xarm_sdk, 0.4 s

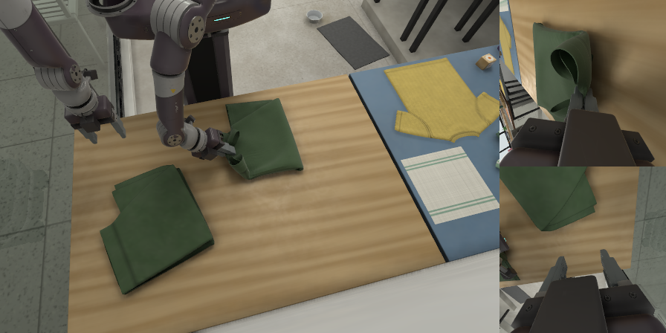R 323 -292 184, 0 0 -100, 0 -100 0, 65. L 367 23 35, 0 65 -76, 1 -76 -65, 8. Base. Camera 828 -16 841, -44 10 -89, 23 97 -1
right.set_servo_cartesian([322.8, -292.2, 184.4, 179.7, -0.2, 0.1])
right.set_gripper_position(591)
left.set_servo_cartesian([367.4, 23.2, 34.8, -139.1, -0.2, 0.2])
left.set_gripper_position(68)
base.move(0.0, 0.0, 0.0)

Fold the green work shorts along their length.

right.set_servo_cartesian([322.7, -292.2, 184.4, 179.7, -0.2, 0.1])
left.set_servo_cartesian([368.3, 21.6, 36.3, -139.8, 0.1, 0.2])
left.set_gripper_position(328)
base.move(0.0, -0.1, 0.0)
